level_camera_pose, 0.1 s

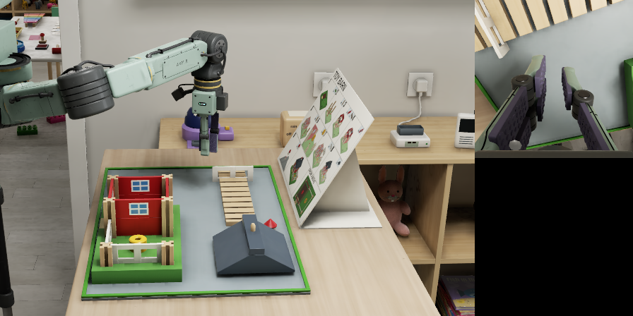R -61 682 1778, -1 100 0, -24 0 -97, 17. Base. Camera 815, 1 37 93, 100 -2 0
R485670694499600500476500403017 B500500500

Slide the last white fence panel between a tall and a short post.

R491673705500600500493500400017
